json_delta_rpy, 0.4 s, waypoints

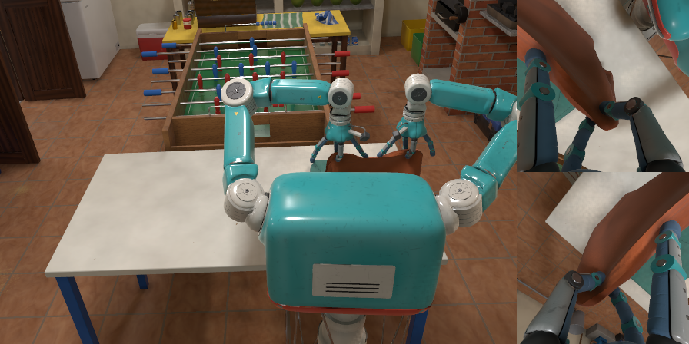R 322 -193 278, 1 1 -100, 99 10 1, 2, tips 0 -4 121, 84 0 118, 0 11 121, -75 0 122. L 299 16 277, -1 0 -100, -100 -10 1, 2, tips 0 4 119, 84 0 118, 0 -12 123, -76 0 121. Base. Camera -917 117 1055, 82 10 -56, 8 -100 -5

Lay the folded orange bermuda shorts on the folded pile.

{"right": {"position": {"x": 112.3, "y": 9.2, "z": -72.4}, "rotation": {"roll": -0.1, "pitch": 0.0, "yaw": -0.1}, "grip": 0.00, "thumb": {"thumb_x": 0.0, "thumb_y": 28.8, "thumb_z": -27.0}, "index": {"index_x": 1.1, "index_y": 0.0, "index_z": -0.9}, "middle": {"middle_x": 0.0, "middle_y": -38.8, "middle_z": -39.0}, "ring": {"ring_x": -0.4, "ring_y": 0.0, "ring_z": -0.3}}, "left": {"position": {"x": 110.6, "y": 12.2, "z": -73.3}, "rotation": {"roll": 0.1, "pitch": -0.1, "yaw": -0.1}, "grip": 0.00, "thumb": {"thumb_x": 0.0, "thumb_y": -23.8, "thumb_z": -22.4}, "index": {"index_x": 1.0, "index_y": 0.0, "index_z": -0.8}, "middle": {"middle_x": 0.0, "middle_y": 41.6, "middle_z": -44.1}, "ring": {"ring_x": -0.3, "ring_y": 0.0, "ring_z": -0.1}}, "base": {"forward": -0.2, "left": 0.0, "turn_left": 0.0}}
